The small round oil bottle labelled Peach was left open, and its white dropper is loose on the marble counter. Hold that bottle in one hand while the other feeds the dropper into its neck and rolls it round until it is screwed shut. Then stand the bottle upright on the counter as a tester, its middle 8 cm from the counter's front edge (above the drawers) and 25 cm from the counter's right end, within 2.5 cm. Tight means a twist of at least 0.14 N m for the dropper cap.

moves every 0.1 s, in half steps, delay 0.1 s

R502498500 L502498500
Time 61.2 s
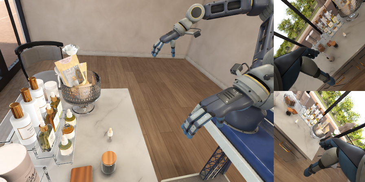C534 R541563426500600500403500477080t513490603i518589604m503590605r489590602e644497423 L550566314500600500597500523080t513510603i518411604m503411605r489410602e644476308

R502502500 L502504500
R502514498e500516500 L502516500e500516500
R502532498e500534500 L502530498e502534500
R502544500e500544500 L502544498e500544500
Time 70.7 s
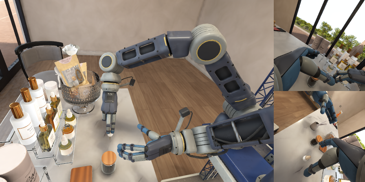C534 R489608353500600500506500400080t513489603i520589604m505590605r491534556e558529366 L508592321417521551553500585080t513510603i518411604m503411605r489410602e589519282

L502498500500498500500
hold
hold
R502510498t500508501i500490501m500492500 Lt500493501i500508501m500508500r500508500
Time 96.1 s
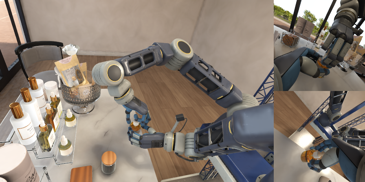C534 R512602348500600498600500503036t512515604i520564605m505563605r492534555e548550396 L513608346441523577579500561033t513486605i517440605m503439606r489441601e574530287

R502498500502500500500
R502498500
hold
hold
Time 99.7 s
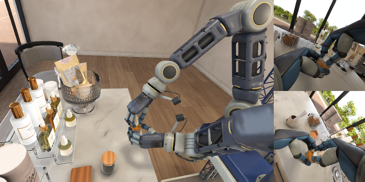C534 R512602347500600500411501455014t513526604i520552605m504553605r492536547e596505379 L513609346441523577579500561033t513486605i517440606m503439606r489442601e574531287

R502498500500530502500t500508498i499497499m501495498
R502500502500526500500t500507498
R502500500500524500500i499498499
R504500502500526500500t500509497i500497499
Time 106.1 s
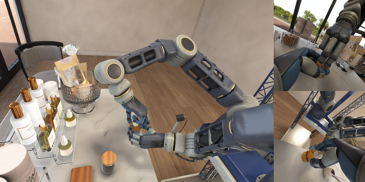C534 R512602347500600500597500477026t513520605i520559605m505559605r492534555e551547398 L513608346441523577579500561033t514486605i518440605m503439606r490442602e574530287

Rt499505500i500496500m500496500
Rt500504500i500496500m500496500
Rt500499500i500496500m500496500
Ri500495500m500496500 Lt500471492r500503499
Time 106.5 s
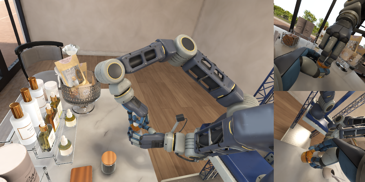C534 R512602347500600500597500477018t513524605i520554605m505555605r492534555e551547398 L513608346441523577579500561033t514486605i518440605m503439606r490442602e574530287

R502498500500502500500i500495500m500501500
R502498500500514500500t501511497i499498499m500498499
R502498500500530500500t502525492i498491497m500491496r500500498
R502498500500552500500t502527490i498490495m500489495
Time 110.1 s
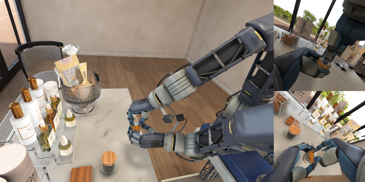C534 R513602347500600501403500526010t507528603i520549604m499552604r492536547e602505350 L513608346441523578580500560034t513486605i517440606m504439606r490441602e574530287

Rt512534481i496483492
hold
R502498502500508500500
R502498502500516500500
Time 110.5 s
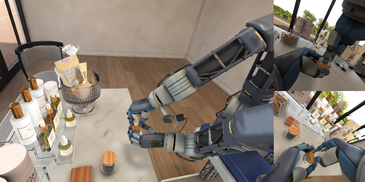C534 R512602347499600500403499526012t507527603i515552605m499552604r492536547e602505350 L513608346441523578580500560034t513486605i517440605m504439606r490441602e574530287

R504498502500520500500e495502491
R504498502500522500500 Lt504472492
R503498504500518500500
Lt505470492i500515496m500510497r500503499
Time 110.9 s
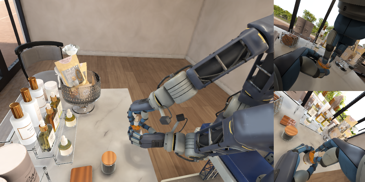C534 R512602347499600500408499539011t506528603i515551605m499552604r492536547e601505348 L513608346441523578580500560034t512487605i517441605m504439606r490441602e574530287

Lt505469491i500516496
Lt505468491
Rt514534482i501482492 Lt505469491i500515496
Rt507518494i501491497m504490496 Lt504470492i499514496m500509497r500502500
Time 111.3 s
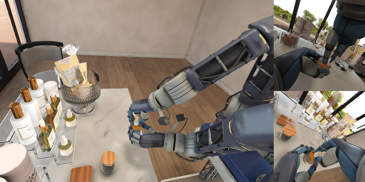C534 R512602347499600500408499540012t506527603i515551605m499552604r492536547e601505348 L513608347441523578580500560034t513487605i518441606m504439606r490442601e574530287

Rt500499500i500501500m500500501 Lt504472493i499513496
Rt500498500i499502500m499502500 Lt504473493m500508497r500501500
Rt500496500i499505500m498504500 Lt504474494i500512497
Rt503487500i499512500m499513500r500499502 Li500511497m500507498
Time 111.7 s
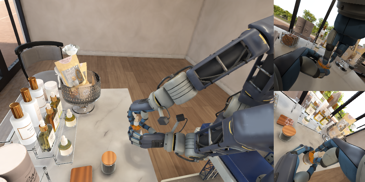C534 R512602347499600500409499541017t506524604i516554605m499553604r492536547e601505348 L513608346441523577580500560034t514487605i517441606m504440606r490442602e574530287

Rt505486500i502514500m501514501r500499504 Li500512497r500501500
Rt505491500i504511500m504514500r500499504 Lt502473493i500513496
Rt504498500i503502500m505503500r500499505
Ri503498500m504498500r500499504
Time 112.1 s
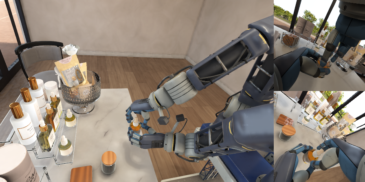C534 R513602347499600500409499541043t510512604i518567605m501568605r492534551e601505348 L513608346441523577579500561033t515486605i517440606m504439606r489442602e574530287

Rt502501501m503496501r500499504 Lt501472492i500515496m500509497r500502500
R502490498r500500502 Lt501469491i499517496m500510497
R502474500m502499500 Li499517495r500503499
R502450502
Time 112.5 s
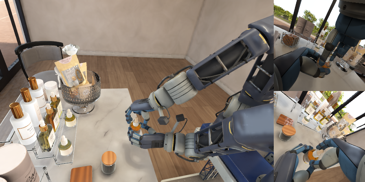C534 R513601347500600500409499541039t512513605i520565605m504565606r492534555e602505349 L513608346441523577579500561033t515486605i517440606m503440606r489443602e574530287

R502428502 Lt500470491
R503410512 L499500508t500471492i500516496m501509497
R501402528 L496506520t499472492i501515496r500501500
R501406542 L490512537t499473493
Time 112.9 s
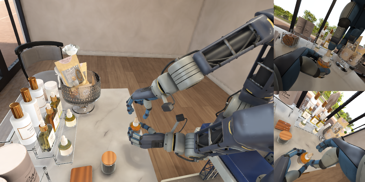C534 R512585349499600500409499541038t513514605i520565605m505564605r492534555e610502359 L512609347441523577579500561033t515486605i517440605m503440606r489443601e572532288

R500418548 L483518554t499474493i500514496m500508497
R501436544 L478524568
R500454532 L477528576t500475494i499513497
R500474518 L475528578
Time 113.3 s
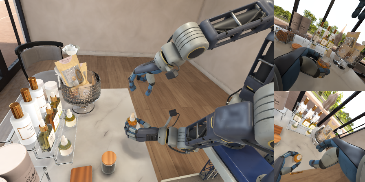C534 R512569358499600500409499541038t513514605i520565605m505564605r492534555e615501366 L508613359441523577579500561033t514486605i517440605m503439606r489442602e565539297

L474528580t500473493i500514496
R502496502 L474528580498500502500
L475528578
L477526572
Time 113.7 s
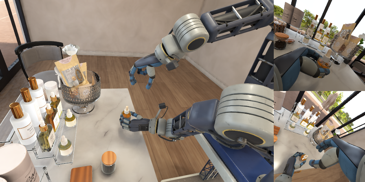C534 R512567360500600500409500541038t513514605i520565605m505564605r492534555e615501366 L502620376440523577579501561033t514486605i517440605m503439606r489442602e559550309

L480524562
L487520543
L495518522
L499516506
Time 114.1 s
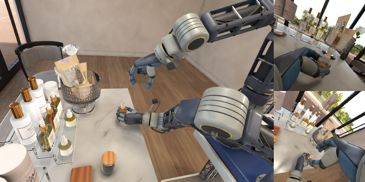C534 R512567360500600500409499541038t513514605i520565605m505564605r492534555e615501366 L498625388440523577579501561033t513486605i517440605m503439606r489442602e557557317

L502512502
L502508500
hold
hold
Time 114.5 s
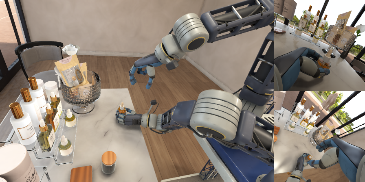C534 R512567360499600500409499541038t513514605i520565605m505564605r492534555e615501366 L498628389440523577579502561033t514486605i517440605m503439606r489442602e556558317

Lt500480496i500511498m500507498
Lt500494499i500503499m500502499r500501500
Lt500501500i500499500m500499500r500499500
Lt500503500i500496500m500496500r500496500
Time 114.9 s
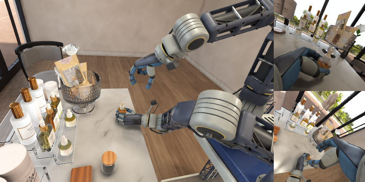C534 R512567360500600500409499541038t513514605i520565605m505564605r492534555e615501366 L498628389440523577579502561035t514487605i518440605m503439606r489442602e556558317

Lt500504500i500494500m500494500r500493500
Lt499514499i500483500m500483500r500482500
Lt499511499i500486500m500487500r500485500
Lt499507499r500489500
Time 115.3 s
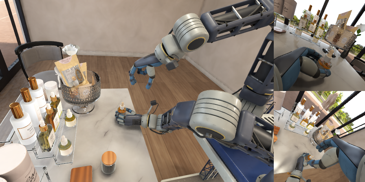C534 R512567360500600500409499541038t513514605i520565605m505564605r492534555e615501366 L498628388440523577579501561054t513495605i518429606m503428606r489430602e556559317

Lm500498499
Lt500499500
L504496498t500499500
L512496487
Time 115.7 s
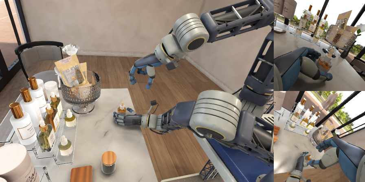C534 R512567360500600500409499541038t513514605i520565605m505564605r492534555e615501366 L498628388440523577579501561063t513499604i518423606m503423605r489423602e556558317

L521494476t500499500
L531488461
L538478452
L538462450
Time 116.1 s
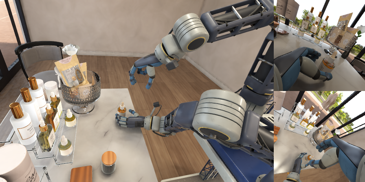C534 R512567360500600500409499541038t513514605i520565605m505564605r492534555e615501366 L503627382440523577579501561062t513498604i518423606m503423605r489423602e558554312

L535452458
L526456471
L516468482
L509484491
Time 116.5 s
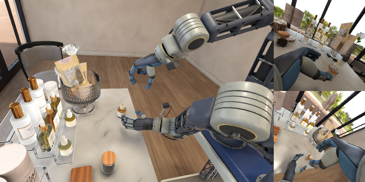C534 R512567360500600500409499541038t513514605i520565605m505564605r492534555e615501366 L509618374440523577579501561062t513498604i518423606m503423605r489423602e562544307

hold
hold
hold
hold
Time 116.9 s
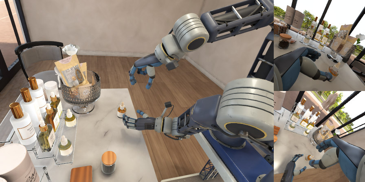C534 R512567360500600500409499541038t513514605i520565605m505564605r492534555e615501366 L509617373440523577579501561062t513498604i518423606m503423605r489423602e562544307

hold
hold
hold
hold
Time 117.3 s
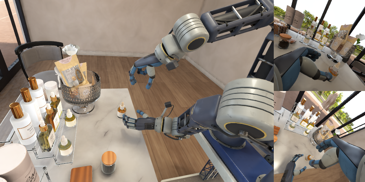C534 R512567360500600500409499541038t513514605i520565605m505564605r492534555e615501366 L509617373440523577579501561062t513498604i518423606m503423605r489423602e562544307

hold
hold
hold
hold
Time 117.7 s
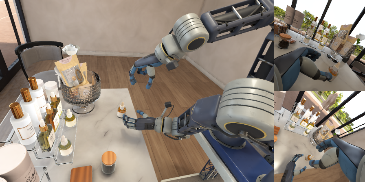C534 R512567360500600500409499541038t513514605i520565605m505564605r492534555e615501366 L509617373440523577579501561062t513498604i518423606m503423605r489423602e562544307

hold
hold
hold
hold
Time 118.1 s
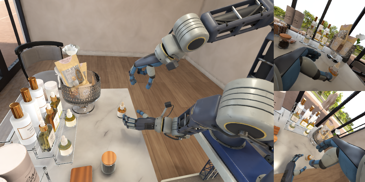C534 R512567360500600500409499541038t513514605i520565605m505564605r492534555e615501366 L509617373440523577579501561062t513498604i518423606m503423605r489423602e562544307

done
